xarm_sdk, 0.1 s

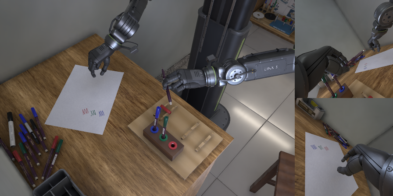R 455 -151 79, 24 -5 -97, 96 -17 25, 9, tips 13 24 105, 13 54 105, 5 36 62, -8 34 56, -18 33 50. L 363 101 150, 51 -49 -71, -66 31 -69, 5, tips 12 -30 105, 19 -49 105, 6 -48 106, -8 -36 47, -18 -35 43. Base. Camera 788 415 763, -44 -42 -79, -71 71 2
right.set_servo_cartesian([455.0, -151.2, 78.8, 165.8, 0.3, 80.1])
right.set_gripper_position(96)
right.move_thumb(12.6, 23.5, 104.6)
right.move_index(12.8, 54.1, 105.4)
right.move_middle(5.5, 36.3, 62.3)
right.move_ring(-8.3, 33.6, 55.5)
right.move_little(-17.7, 33.0, 49.6)
left.set_servo_cartesian([363.4, 101.2, 149.7, -136.0, -9.3, -124.3])
left.set_gripper_position(57)
left.move_thumb(12.5, -30.5, 104.7)
left.move_index(19.5, -48.9, 105.3)
left.move_middle(5.8, -48.1, 106.2)
left.move_ring(-8.2, -35.9, 47.0)
left.move_little(-18.2, -34.8, 42.6)
base.move(0.0, 0.0, 0.0)

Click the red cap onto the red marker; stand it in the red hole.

right.set_servo_cartesian([428.9, -79.3, 81.4, 167.5, -0.1, 83.2])
right.set_gripper_position(93)
right.move_thumb(12.5, 23.8, 104.6)
right.move_index(12.3, 54.3, 105.4)
right.move_middle(5.5, 36.4, 62.4)
right.move_ring(-8.4, 33.6, 55.4)
right.move_little(-17.9, 33.4, 49.2)
left.set_servo_cartesian([362.6, 140.0, 144.5, -134.2, -30.2, -120.9])
left.set_gripper_position(0)
left.move_thumb(12.6, -40.7, 101.5)
left.move_index(18.8, -44.9, 104.0)
left.move_middle(5.2, -42.1, 103.7)
left.move_ring(-8.3, -35.2, 46.9)
left.move_little(-17.9, -34.8, 42.5)
base.move(0.1, -0.1, 0.0)
